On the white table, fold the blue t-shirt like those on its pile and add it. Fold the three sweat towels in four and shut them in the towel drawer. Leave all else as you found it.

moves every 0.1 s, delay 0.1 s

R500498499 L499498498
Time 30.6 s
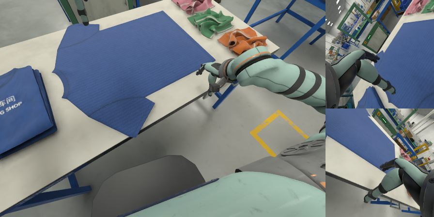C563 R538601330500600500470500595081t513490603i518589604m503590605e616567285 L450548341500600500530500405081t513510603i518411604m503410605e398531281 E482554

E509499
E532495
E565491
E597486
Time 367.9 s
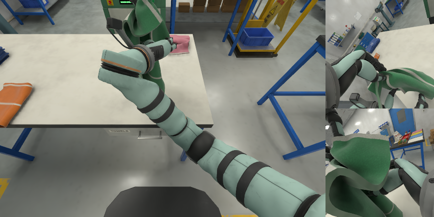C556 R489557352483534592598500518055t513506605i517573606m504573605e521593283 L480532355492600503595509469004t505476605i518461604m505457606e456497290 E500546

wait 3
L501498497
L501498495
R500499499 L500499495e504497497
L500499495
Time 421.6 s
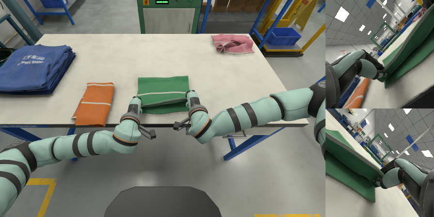C556 R521617342500582557499443582001t515534603i517548605m503547605e588561298 L470616335500582558501558418000t513471606i517459605m505460606e397596275 E500546

hold
hold
hold
L499499500
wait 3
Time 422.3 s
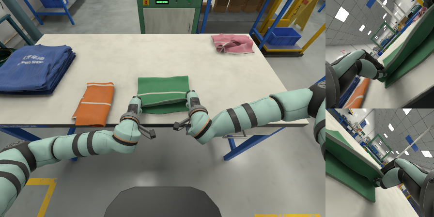C556 R521617342500582557499443582001t515534603i517548605m503547605e588561298 L470617335500582558501558418000t513471606i517459605m505460606e396596275 E500546

R500500498502500500500 L500500498502500500500
R500502498504500500500e501513496 L500502498504500500500
R500503497505500500500e502517494 L500503498505501501500
R500503497506500500500e501516495 L501502498506501500500
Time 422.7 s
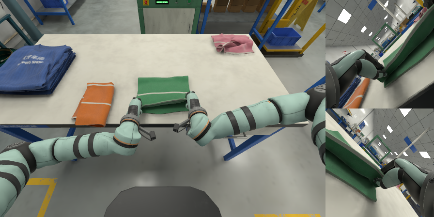C555 R521618342500580560499440580001t515535603i517548605m503547605e589563298 L470618335500579561500561421000t513471606i517459605m505460606e396597275 E500546

R500503498506500500500 L500503498506500500500
R500503498505500500500e501513495 L500503498505500500500
R500501498503500500500 L500501498
hold
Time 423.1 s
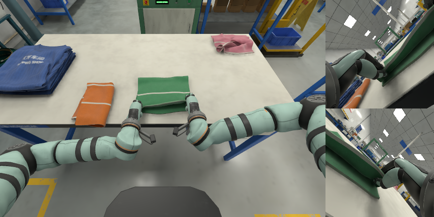C555 R521619342500575566499434575001t515535603i517548605m503547605e589570295 L470619335500574567500567426000t513471606i517459605m505460606e396598274 E500546

hold
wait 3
R500498500
hold
hold
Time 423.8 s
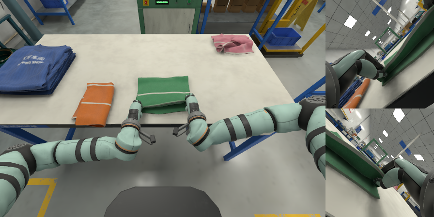C555 R521619342500575567499433575001t515535603i517548605m503547605e589571295 L470619335500575567500567425000t513471606i517459605m505460606e396598274 E500546

R500499499
hold
Li499513494
R500498500t499504498i501496498m500500499 L500498500t501486495i500505498m499499498
R500497501t498490501i501508500m500511500 L500497501t500503498i501489501m499487500
R500497501t498480502i501516501m500514500 L500497502t500515499i500479501m499476500
R500497501t498478502i500517501m500513500 L500498502t500518499i500476499m499478500
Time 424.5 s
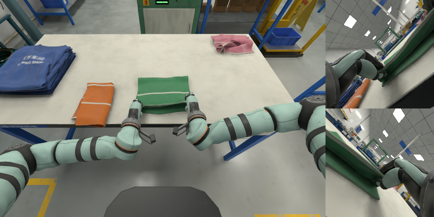C555 R521619342500575567499433574008t514531603i517551605m503552605e589570295 L470619335500574567500567426004t513471605i518455606m504454605e396597274 E500546

R500497501t499485501m500511500 L500497501
R500497501i500504500m500506500 L500497501t500507500i500492499
R500497501 L500497501i500498500
R500497501 L500497500
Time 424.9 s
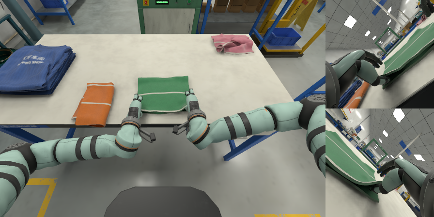C555 R521618343500574567499433574040t513513605i517566606m503565605e589570295 L470618336500575567500567425040t513487604i518434605m503435605e396597275 E500546

R500496501 L500496500
L500496501
R500497500 L500497501
R500496500 L500497500
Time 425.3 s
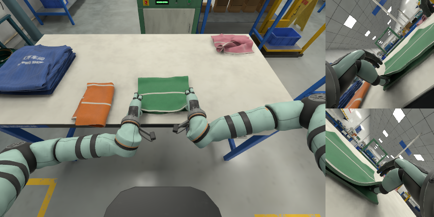C555 R521618344500575567499433575040t513513605i518565606m503565605e589569296 L470617337500575567500567425041t513488605i518434605m503435605e396597275 E500546

R500497500
hold
hold
R500498495 L500498496
R500498490 L500498493
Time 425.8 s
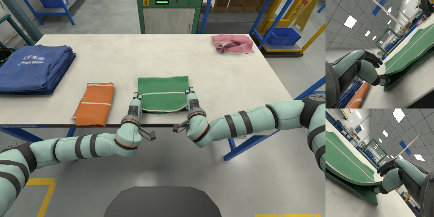C555 R521617344500575567499433574040t513513605i518565606m503565605e589569296 L470617337500575567500567425041t513488605i518434605m503435605e396597275 E500546

R500498485 L500498489e500502498
R501497481e502506496 L500497486500499500500e500503497
R500495478499500500500e503506496 L500495484499499500500
R500493476498500500500e505505495 L500492482498500500500
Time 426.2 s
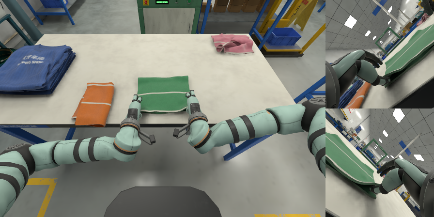C555 R521617338500575567499433575040t513513605i518565606m503565605e591571294 L470616333500575567500567425041t513488605i518434605m503435605e396598273 E500546

R501492481496498500500 L500490487495501500500
R502490488494495499500 L501488493493502501500
R506488493493492499500 L503486498491503501500
R509487496491490499500 L504485500490503500500
